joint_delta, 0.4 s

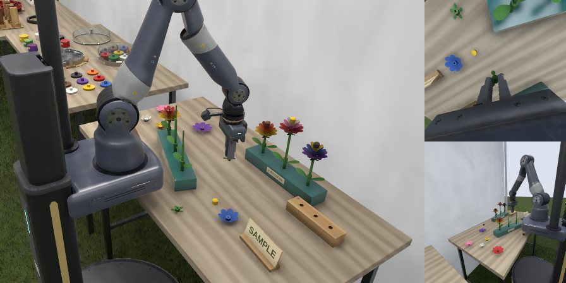R joints 21 31 111 0 37 -5, 382 -124 146, 1 0 -100, 28 96 0, 15. Torso joints 550. Base. Camera -359 -1013 876, 52 69 -51, 82 -57 6

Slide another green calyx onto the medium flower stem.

R410352590505559488497 B500500500
